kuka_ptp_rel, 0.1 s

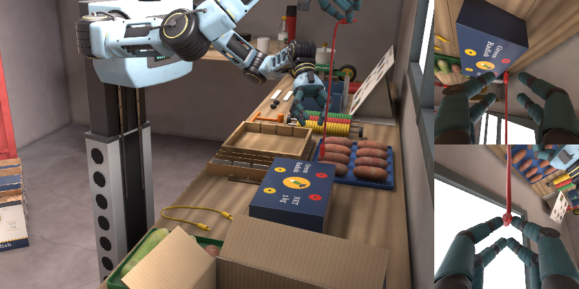R joints 91 2 -37 57 -112 86 75, 626 45 523, 38 64 -67, -86 51 0, 9, tips 18 -12 131, 19 13 132, -19 6 130, -19 -6 130. L joints 33 37 -32 110 -121 70 81, 540 95 229, 44 -56 -71, 78 62 0, 32, tips 19 24 131, 19 -24 131, -19 -24 131, -19 24 131. Torso joints 766. Base. Camera 973 -1091 635, -50 79 -37, 85 53 0

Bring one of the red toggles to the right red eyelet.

R: PTP_REL {A1 -0.69, A2 0.39, A3 -0.10, A4 0.71, A5 -0.01, A6 -0.18, A7 -0.01}
R: GRIP(0.0)
L: PTP_REL {A1 0.73, A2 -1.94, A3 -1.32, A4 -2.51, A5 -1.26, A6 -0.93, A7 -0.51}
L: GRIP(32.6)
